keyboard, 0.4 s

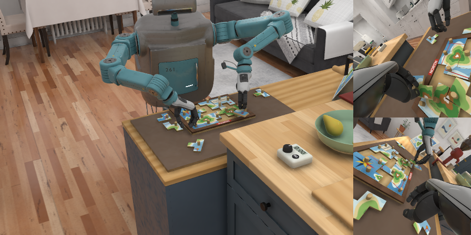R -14 896 1595, 1 100 0, 98 -1 19, 18, tips 15 30 124, 24 63 125, 6 63 125. L 228 887 1720, 0 100 0, 2 0 100, 5, tips 15 -36 124, 24 -55 126, 6 -56 125. Base. Camera 968, -3 48 88, 100 6 0

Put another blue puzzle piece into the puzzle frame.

R> d32 s59 e29 x1 L> a55 w30 e34 x5
